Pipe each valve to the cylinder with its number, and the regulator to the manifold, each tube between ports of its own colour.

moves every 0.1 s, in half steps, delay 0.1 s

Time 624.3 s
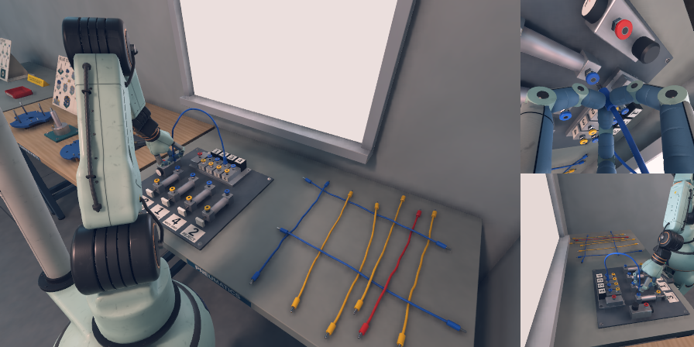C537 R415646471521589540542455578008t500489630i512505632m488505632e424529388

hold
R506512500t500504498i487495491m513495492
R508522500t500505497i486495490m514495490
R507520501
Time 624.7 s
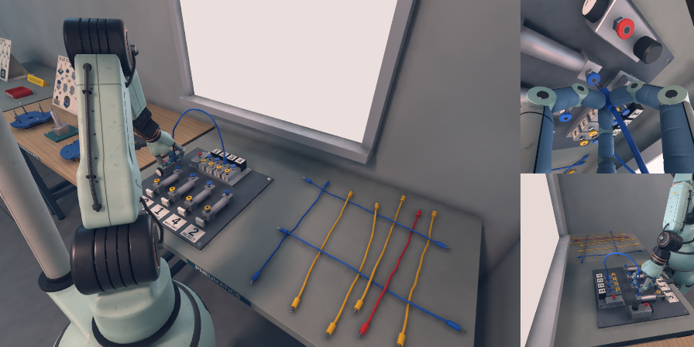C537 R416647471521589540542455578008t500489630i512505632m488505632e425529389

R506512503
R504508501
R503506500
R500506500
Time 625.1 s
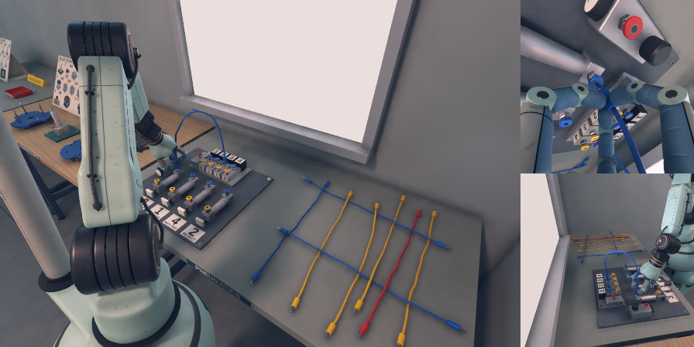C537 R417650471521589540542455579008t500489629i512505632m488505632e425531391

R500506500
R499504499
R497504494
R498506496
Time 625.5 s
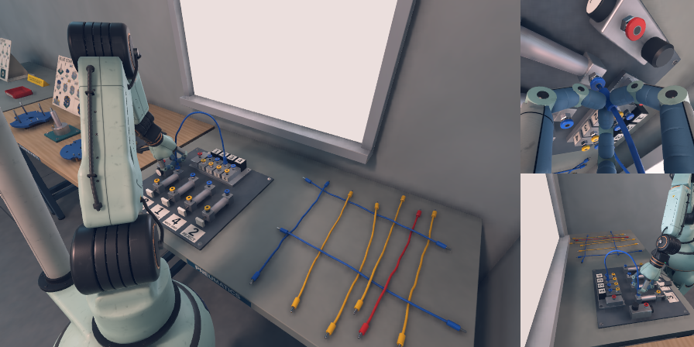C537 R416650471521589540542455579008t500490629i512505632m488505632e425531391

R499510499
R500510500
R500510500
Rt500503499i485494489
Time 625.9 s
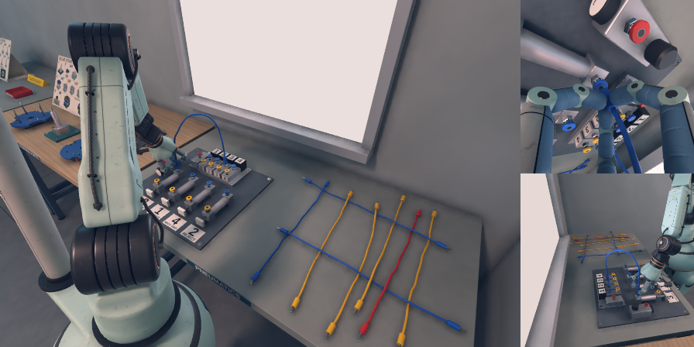C537 R416651470521589540542455578008t500490629i512505632m488505632e424531391

hold
hold
R497506497t500504499i484493488m516493488
R497506494t500505498i483493486m517493487
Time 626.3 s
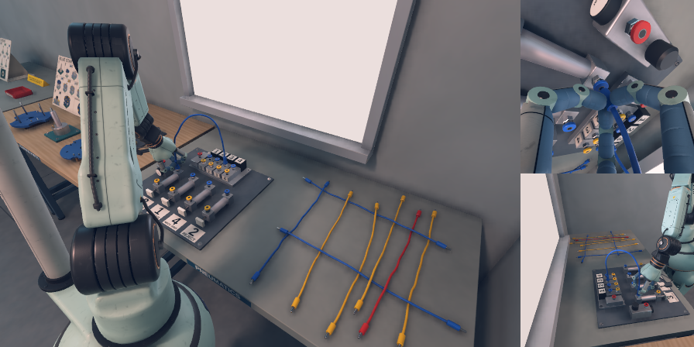C537 R416652470521589540542455578008t500490629i512505632m488505632e424531391

R497510494i482492486
R497512497m518493486
hold
hold
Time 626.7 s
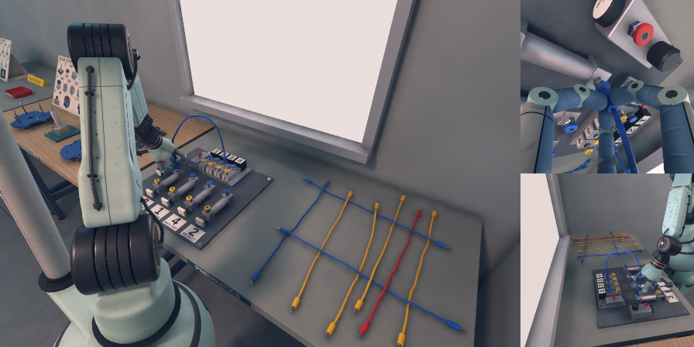C537 R416652470521589540542454578008t500491628i512505632m488505632e424531391

Rt500503499i486494490m514494490
Rt500501500i495498497m505498497
Rt500499500i501500500m499500500
Rt500496500i503501500m497501500
Rt500494500i504503500m496503500
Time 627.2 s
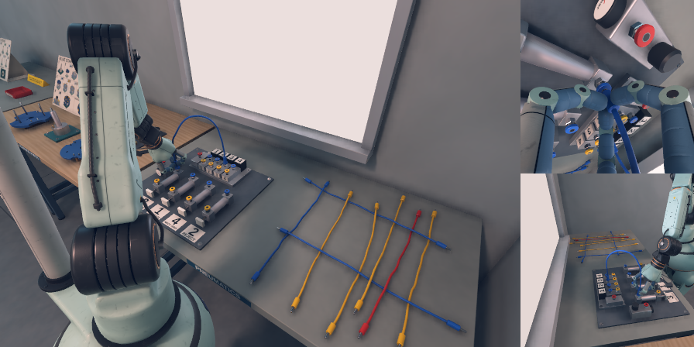C537 R416653469521589540542455578009t500491628i513506632m487506632e424531391

hold
hold
Rt500497502
R501496501t500502504i496499500m504499500
R507476507499502501500t500502504
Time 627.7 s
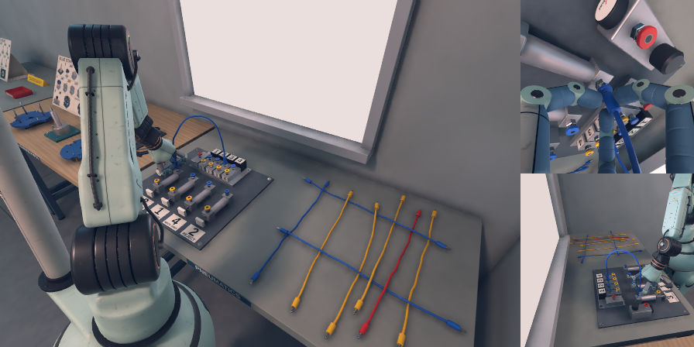C537 R416653469521589540542455579019t500485629i516508632m484508632e424532392

R510458512496502504500t500503502m504498500
R509468508490500505500t500504500i496498500m504498500
R504488504487498505500t500500499i496498500m504498500
R502500504t500499499i496498500m504498500
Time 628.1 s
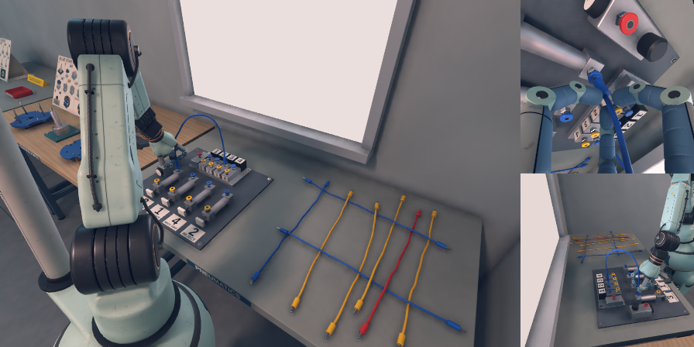C537 R417647471520591537544459580011t500487633i512507632m488507632e426529390

R499502501496500502500i496498500m504498500
Ri496498500m504498500
R500502500i496497500m504497500
R499504499i496497500m504497500
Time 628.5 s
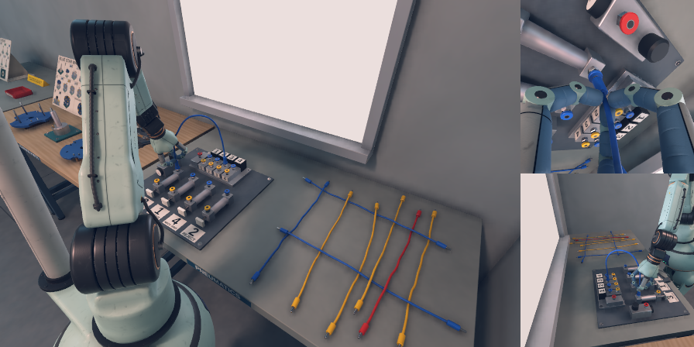C537 R417647471518593533544463582005t500486632i508505632m493504633e427530390

R496506499i495497500m505498500
R496510499t500503499i497499498m504499498
R500514500t500507496i492496493m509496493
R500518500t500510494i487494490m513494489
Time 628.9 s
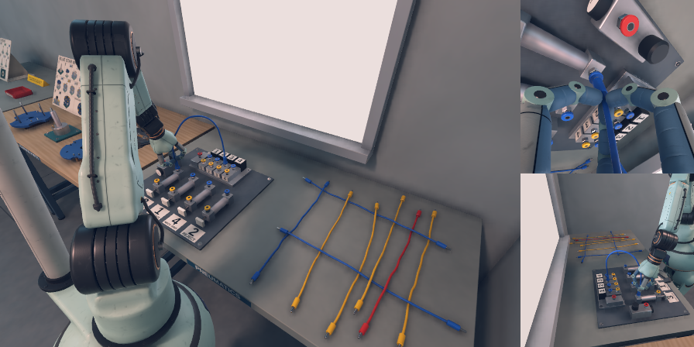C537 R416647471518593533544463582003t500485633i507503633m493502633e426530390

R500520500i487493490
R500520500t500509495
R501520501
R501522501m513493491
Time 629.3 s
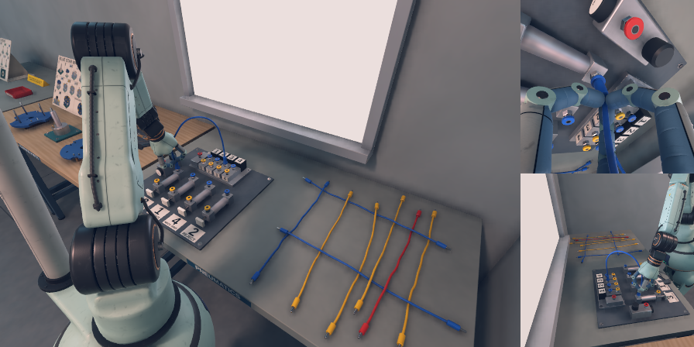C537 R416649471518593533544463582001t500488631i507503631m494503631e426531391

R501526501500500500500i487493492
hold
Rt500507497
hold
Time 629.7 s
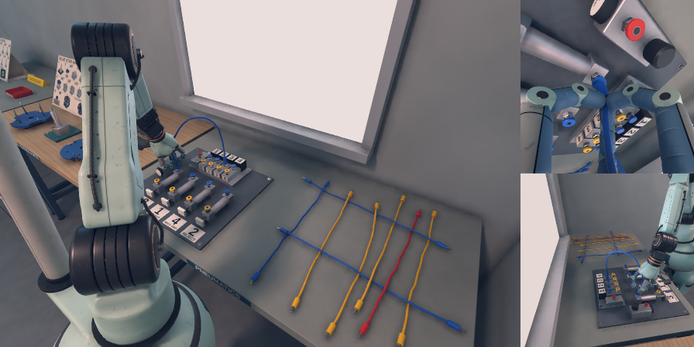C537 R416650470517593533544463582001t500489630i506504630m494504630e426531391

hold
R501510501t500505498i490494494m510494494
R499496499t500499500i499499498m501499498
R494484486503498500500t500491502i509506501m490506501
R488476469503496500500t500489502i513508502m486508502
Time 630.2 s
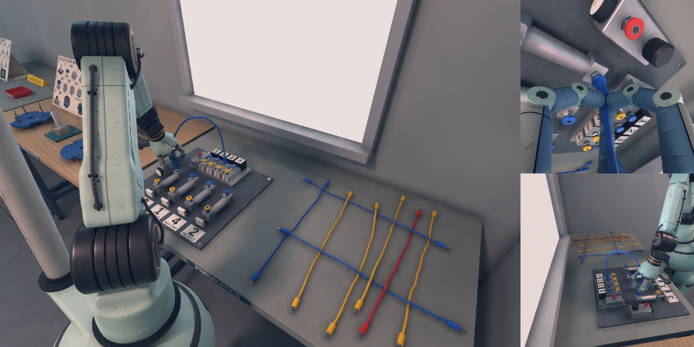C537 R416649470517593533544463582003t500487631i507505631m493504631e426531391

R493468446500494500500t500491502i513507502m486507501
R506470432496496499500i508504501m492504501
R529478420491496495500i503501500m498501500
R547486412486494492500
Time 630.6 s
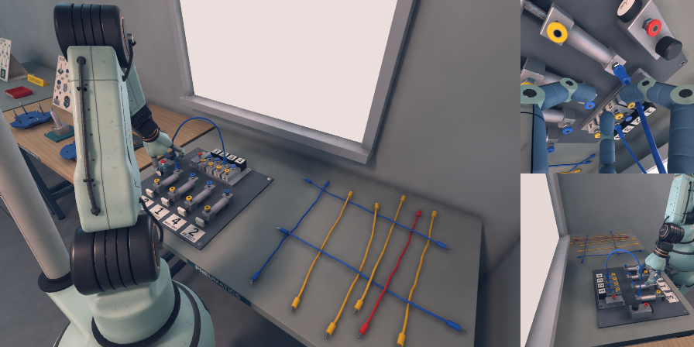C537 R416642458517593533541463584031t500477633i521512633m479512632e427523382

R560496416480490489500i499499500
R570504417474488487500
R572510420471488487500
R573514423471490490500
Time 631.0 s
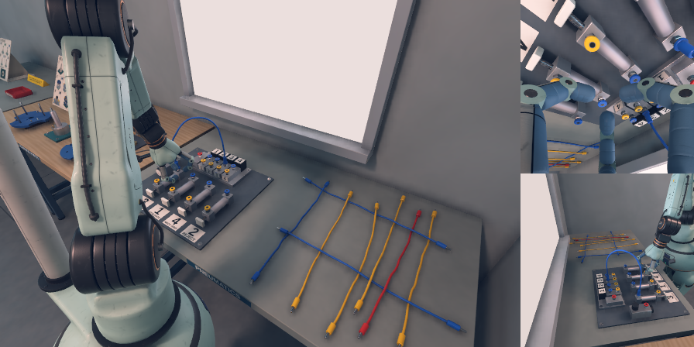C537 R430642439523595520531474591030t500477633i520511632m480511632e433516374

R575514425471490492500
R577514424470492494500
R577514427470496494500
R577516427470498497500
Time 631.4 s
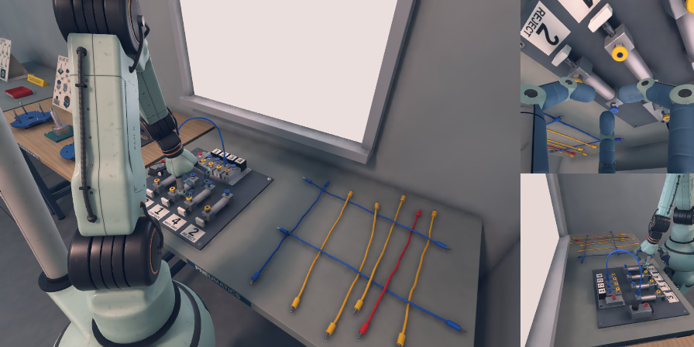C537 R447645422527596501523492597030t500477633i520511632m480511632e439514371

R577516427470498500500
R576514428470500502500
R578516425470504505500
R577516427472506507500
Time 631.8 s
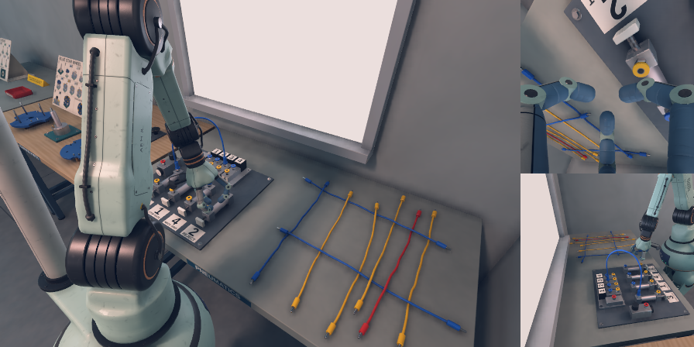C537 R464648405526595481523514596030t500477633i520511632m480511632e446515371

R578516425472510509500
R577516427475512512500
R581518425478514515500
R581518425479516516500
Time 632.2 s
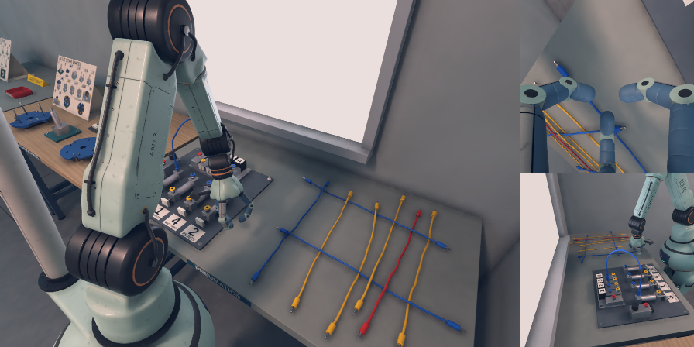C537 R480652388515591461527534590030t500477633i520511632m480511632e457518373

R578516425484518517500
R578518425486520520500
R578518425491520519500
R578518425494520519500
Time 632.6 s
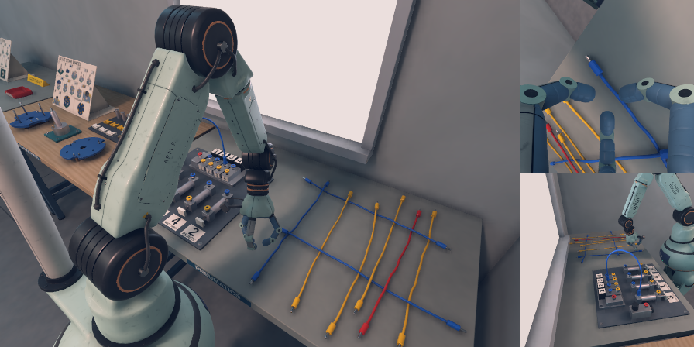C537 R497655371494587450533549581030t500477633i520511632m480511632e473523372

R577516427499520518500
R576516428501520517500
R565516437502518510500
R553514446501518501500
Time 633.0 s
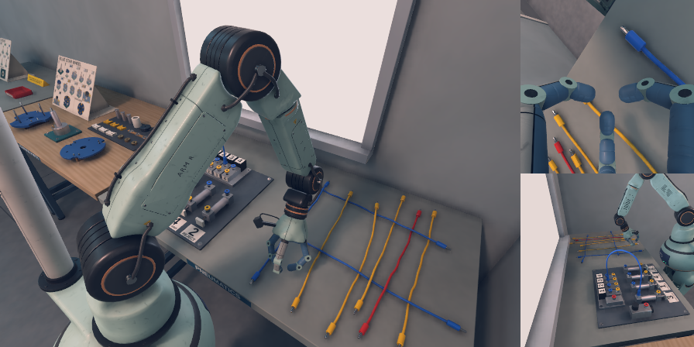C537 R513659356474584452538554575030t500477633i520511632m480511632e491529365

R544510456500516497500
R538508462500514497500
R525504477500510497500
R507502493
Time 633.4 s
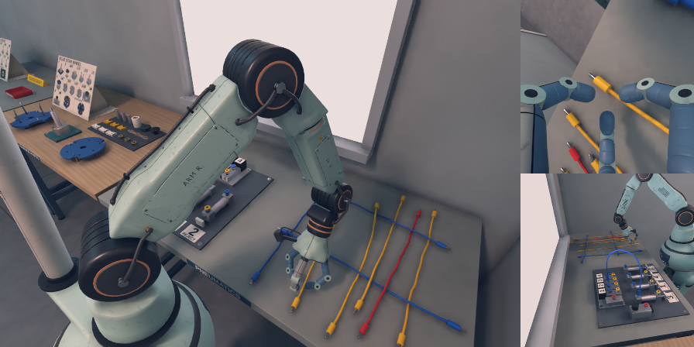C537 R522661346469585457547553570030t500477633i520511632m480511632e500533358

hold
hold
R490516482499492499500
R481534465500486500500
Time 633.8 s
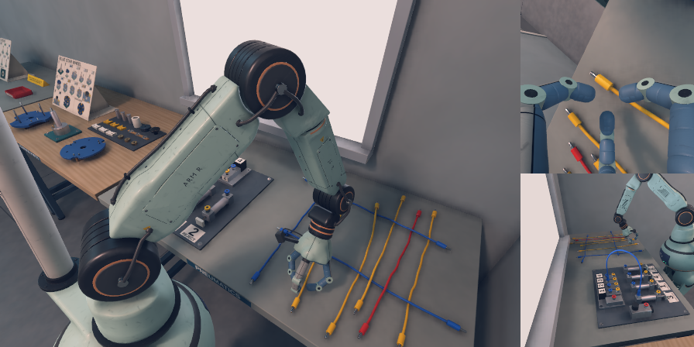C537 R523662346470585456547553570030t500477633i520511632m480511632e500533357

R484540471500490500500
R492536485t500505500i496498500m504498500
R497526494500498500500
R499514499t500505500i496498500m504498500
